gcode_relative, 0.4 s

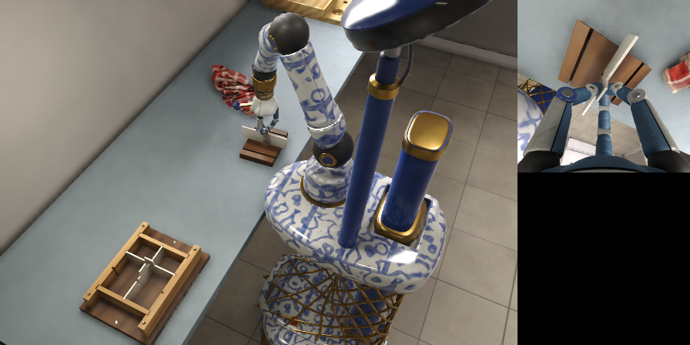R 348 -160 86, 0 0 -100, 10 -99 -1, 0, tips 0 -9 146, 5 4 146, -5 4 145. Base. Camera -184 900 1232, 30 -58 -76, -89 -46 -1

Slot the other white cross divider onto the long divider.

G91 G1 X1.3 Y14.6 Z54.8 A0.0 B0.0 C0.0 S33.8
